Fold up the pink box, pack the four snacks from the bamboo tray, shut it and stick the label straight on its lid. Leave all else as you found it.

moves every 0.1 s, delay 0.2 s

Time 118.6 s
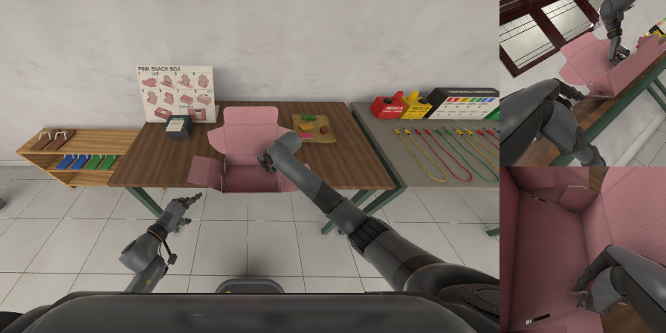C551 R525655364523597499425518564000t509533623i523543622m506545564r486543555e579611276 L448657318527574561469567432070t517513622i529397624m506457575r487460567e420609192 E500552

L494509507501506499500
L487516513503512497500
L482520516504515497500
L481520517504515497500
L484516520502515498500
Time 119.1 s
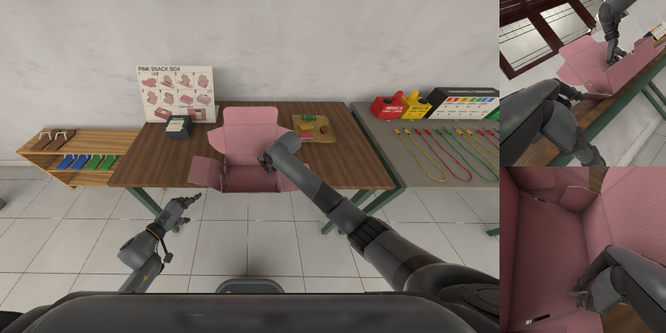C551 R525655364523597499425518564000t509533623i523543622m506545564r486543555e579611276 L445661321536571560464570438070t517513622i529397624m506457575r487460567e413610202 E500552

L488511523500513499500
L492504526498511501500
L496497526497509503500e486496533
L499489524495509506500
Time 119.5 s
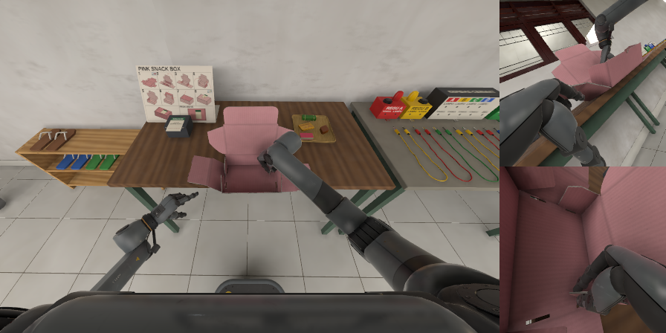C551 R525655364523597499425518564000t509533623i523543622m506545564r486543555e579611276 L439666329549569553454573449070t517513622i529397624m506457575r487460567e404610219 E500552

L502484520493511508500
L504480516493512509500
L506477513492512510500
L509476512492512511500
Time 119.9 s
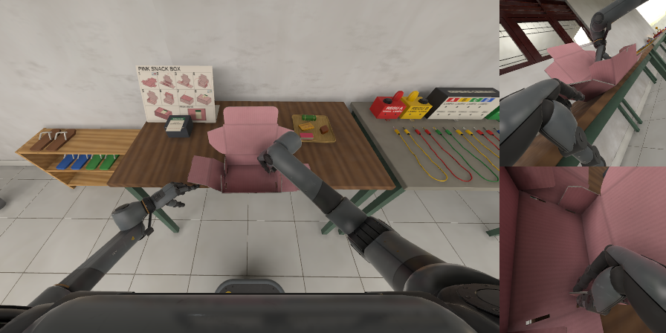C551 R525655364523597499425518564000t509533623i523543622m506545564r486543555e579611276 L439662336550575542442566452070t517513622i529397624m506457575r487460567e398606229 E500552

L511476513493511511500
L513478514493510511500i500497499
L515479514493508511500
L515481512494507510500i500498499
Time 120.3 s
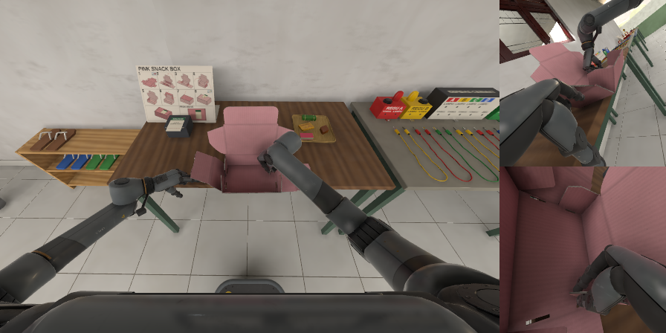C551 R525655364523597499425518564000t509533623i523543622m506545564r486543555e579611276 L442652340544586526425551457070t517513622i529397624m506457575r487460567e388594241 E500552

L515483511495506509500
L514486510496504509500
L514489508496501508500
L509494505
